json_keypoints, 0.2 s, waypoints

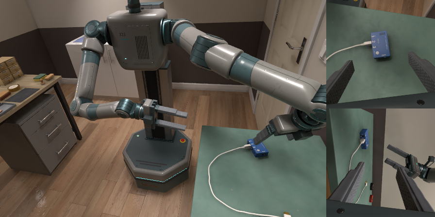R 491 314 127, 6 99 -13, 10 12 99, 64. L 543 635 130, -45 -16 -88, -34 94 0, 109. Camera 1109 421 641, -78 -24 -58, -23 97 -8
{"right": {"points": [483.8, 194.7, 142.5, 486.5, 308.5, 86.1, 495.0, 318.5, 168.7]}, "left": {"points": [596.4, 654.4, 235.1, 520.9, 695.8, 129.6, 564.1, 574.5, 129.6]}}

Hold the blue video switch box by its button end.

{"done": true}
